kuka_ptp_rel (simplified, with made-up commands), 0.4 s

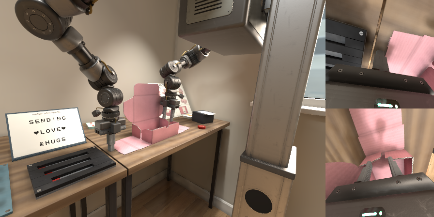R joints 66 19 -109 103 -68 -33 82, 398 -134 76, 9 0 -100, -100 0 -9, 46. L joints 67 29 -125 98 -46 -25 -24, 383 240 14, 0 0 -100, 2 -100 0, 0. Torso joints 916. Base. Camera -147 540 299, 64 -74 -19, -75 -66 5

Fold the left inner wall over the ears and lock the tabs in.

R: GRIP(48.9)
L: PTP_REL {A1 -0.29, A2 -0.93, A3 0.31, A4 -0.48, A5 -0.39, A6 -0.03, A7 0.60}
